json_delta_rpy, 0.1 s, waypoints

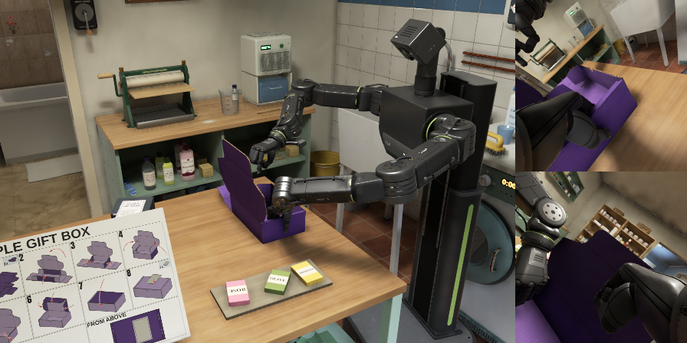R 600 -27 174, 41 30 -86, 74 45 51, 0, tips 18 37 68, 15 40 104, 5 37 62, -8 34 56, -19 32 50. L 557 108 33, -7 0 -100, 4 100 0, 3, tips 13 -32 104, 17 -49 105, 1 -45 103, -11 -43 100, -23 -45 91. Base. Camera 922 1257 765, -22 -89 -41, -97 25 -3

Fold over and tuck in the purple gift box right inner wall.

{"right": {"position": {"x": -14.7, "y": -71.9, "z": -28.4}, "rotation": {"roll": -0.9, "pitch": 7.9, "yaw": 0.4}, "thumb": {"thumb_x": 0.0, "thumb_y": 0.1, "thumb_z": 0.0}, "index": {"index_x": -0.5, "index_y": 0.0, "index_z": -0.1}, "middle": {"middle_x": 0.0, "middle_y": 0.1, "middle_z": 0.0}, "ring": {"ring_x": 0.1, "ring_y": -0.1, "ring_z": 0.6}, "little": {"little_x": -0.4, "little_y": -0.1, "little_z": 1.4}}, "left": {"position": {"x": 0.1, "y": -0.3, "z": -0.8}, "rotation": {"roll": 0.0, "pitch": 0.0, "yaw": -0.1}, "grip": 0.00, "thumb": {"thumb_x": -0.8, "thumb_y": -35.1, "thumb_z": -21.0}, "index": {"index_x": -0.5, "index_y": 24.6, "index_z": -13.8}, "middle": {"middle_x": 3.9, "middle_y": 11.6, "middle_z": -6.9}, "ring": {"ring_x": 0.6, "ring_y": 3.4, "ring_z": -1.6}, "little": {"little_x": 0.0, "little_y": 0.2, "little_z": -0.1}}, "base": {"forward": 0.1, "left": 0.2, "turn_left": 0.0}}
